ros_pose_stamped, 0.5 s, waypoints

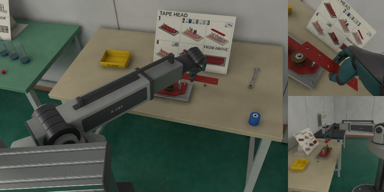R 521 -502 127, 1 5 -100, 95 -31 -1, 35, tips 15 21 122, 24 70 123, 7 70 123, -8 29 64, -17 31 57. Base. Camera -508 -346 1058, 70 6 -71, -1 -100 -10
pose: {position: {x: 0.5208, y: -0.5025, z: 0.1270}, orientation: {x: -0.811, y: -0.585, z: -0.019, w: 0.018}}
gripper: {position: 0.0345}
thumb: {thumb_x: 0.0150, thumb_y: 0.0205, thumb_z: 0.1220}
index: {index_x: 0.0238, index_y: 0.0699, index_z: 0.1228}
middle: {middle_x: 0.0069, middle_y: 0.0702, middle_z: 0.1229}
ring: {ring_x: -0.0077, ring_y: 0.0287, ring_z: 0.0642}
little: {little_x: -0.0170, little_y: 0.0312, little_z: 0.0567}
base: {forward: 0.0000, left: 0.0000, turn_left: 0.000}

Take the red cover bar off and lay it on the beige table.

pose: {position: {x: 0.4920, y: -0.5943, z: 0.1068}, orientation: {x: -0.812, y: -0.582, z: -0.030, w: 0.025}}
gripper: {position: 0.0199}
thumb: {thumb_x: 0.0172, thumb_y: 0.0450, thumb_z: 0.1147}
index: {index_x: 0.0227, index_y: 0.0573, index_z: 0.1204}
middle: {middle_x: 0.0060, middle_y: 0.0572, middle_z: 0.1179}
ring: {ring_x: -0.0079, ring_y: 0.0290, ring_z: 0.0631}
little: {little_x: -0.0166, little_y: 0.0312, little_z: 0.0574}
